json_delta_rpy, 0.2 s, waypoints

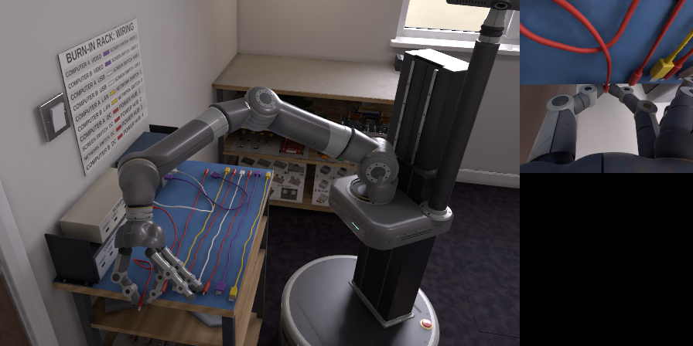R 787 148 11, 15 50 -85, -88 46 12, 5, tips 0 -16 175, 30 125 157, 0 12 178, -30 121 160. Base. Camera 811 855 756, -34 -78 -52, -92 38 3

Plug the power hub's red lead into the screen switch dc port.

{"arm": {"position": {"x": 1.1, "y": 0.0, "z": -3.1}, "rotation": {"roll": -0.4, "pitch": -1.4, "yaw": -0.2}, "grip": 0.00, "thumb": {"thumb_x": 0.0, "thumb_y": 34.5, "thumb_z": -20.7}, "index": {"index_x": 0.0, "index_y": -10.9, "index_z": 8.9}, "middle": {"middle_x": 0.0, "middle_y": -50.5, "middle_z": -37.4}, "ring": {"ring_x": 0.0, "ring_y": -7.8, "ring_z": 5.8}}, "base": {"forward": 0.1, "left": 0.0, "turn_left": 0.0}}
